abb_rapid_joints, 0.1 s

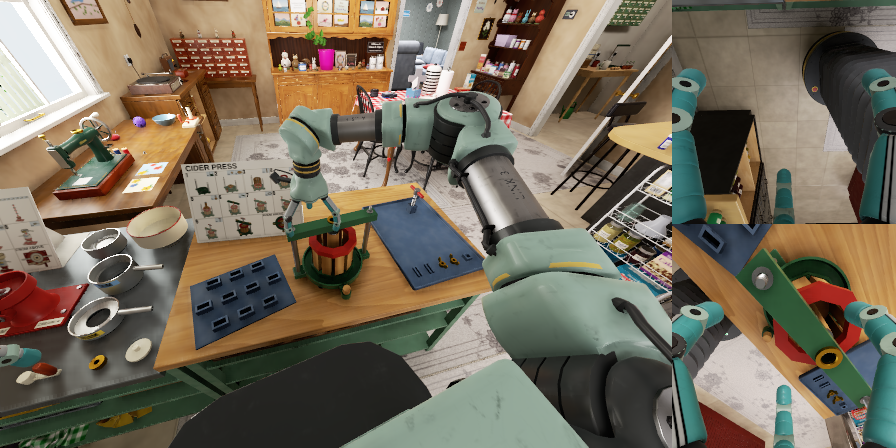R joints 105 27 -105 89 -107 98 -80, 542 -118 265, 1 -1 -100, 33 -94 2, 119, tips 0 -67 146, 58 34 147, -59 34 147. L joints 102 78 -68 133 -125 149 -69, 292 383 364, 0 0 -100, 36 -93 0, 142, tips 0 82 147, 71 -41 147, -71 -41 147. Torso joints 430. Base. Head -22 43. Camera 103 -6 673, 68 -28 -68, -37 -93 2
T_ROB_R: MoveAbsJ [104.7,27.2,-105.5,89.3,-107.0,97.6,-79.5], vmax, fine, tool0;
T_ROB_R: g_MoveTo 118.6;
T_ROB_R: Set_thumb [0.0,-67.2,146.5];
T_ROB_R: Set_index [58.2,33.6,146.9];
T_ROB_R: Set_middle [-58.5,33.6,146.9];
T_ROB_L: MoveAbsJ [102.3,77.6,-68.1,132.8,-125.2,148.9,-69.4], vmax, fine, tool0;
T_ROB_L: g_MoveTo 142.1;
T_ROB_L: Set_thumb [0.0,82.0,146.6];
T_ROB_L: Set_index [71.1,-41.0,146.5];
T_ROB_L: Set_middle [-71.1,-41.0,146.5];
Set_torso [430.2];
Set_base [0.0,0.0,0.0];
Set_head [-21.6,43.2];

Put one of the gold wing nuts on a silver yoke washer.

T_ROB_R: MoveAbsJ [108.1,37.9,-107.4,95.9,-107.1,99.1,-81.6], vmax, fine, tool0;
T_ROB_R: g_MoveTo 102.6;
T_ROB_R: Set_thumb [0.0,-62.2,146.5];
T_ROB_R: Set_index [48.7,28.1,146.9];
T_ROB_R: Set_middle [-48.8,28.1,146.9];
Set_base [-0.1,0.2,0.0];
